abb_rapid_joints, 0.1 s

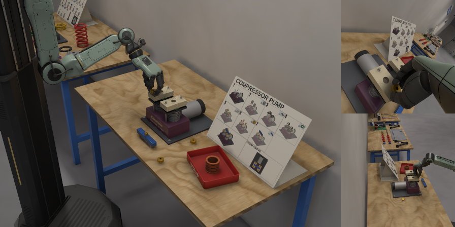R joints -45 -6 117 -32 -91 57, 434 214 190, 1 1 -100, 95 -31 0, 18, tips 21 38 148, 32 74 150, 8 75 150, -14 51 67. Torso joints 829. Base. Camera 1029 -1315 1103, -27 80 -54, 95 31 -1
MoveAbsJ [-45.1,-6.3,116.9,-32.4,-90.9,57.1], vmax, fine, tool0;
g_MoveTo 17.5;
Set_thumb [21.3,38.0,148.1];
Set_index [31.6,74.0,149.9];
Set_middle [8.4,75.2,150.1];
Set_ring [-13.5,51.3,67.1];
Set_torso [828.9];
Set_base [0.0,0.0,0.0];

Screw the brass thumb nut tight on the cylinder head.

MoveAbsJ [-47.8,-1.6,112.1,-37.9,-102.3,72.1], vmax, fine, tool0;
g_MoveTo 2.9;
Set_thumb [21.4,54.0,143.2];
Set_index [29.6,65.2,147.1];
Set_middle [7.8,65.7,146.4];
Set_ring [-13.5,50.6,67.6];
Set_base [0.2,-0.1,0.0];
